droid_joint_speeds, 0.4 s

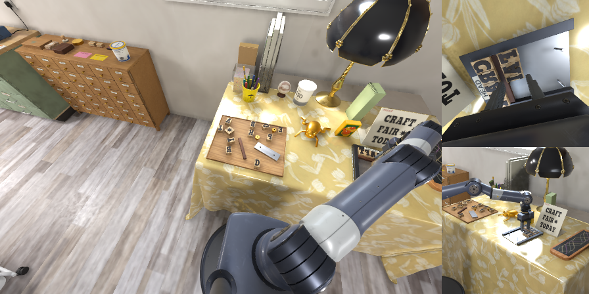R joints 41 84 14 0 81 55, 577 -454 55, 0 0 -100, -99 11 0, 46. Torso joints 498. Base. Camera 10 170 751, 54 15 -83, 26 -96 0

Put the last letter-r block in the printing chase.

[-0.15, -0.50, 0.98, 0.00, -0.47, -0.60, 0.51, 0.000, 0.000, 0.000, 0.000]
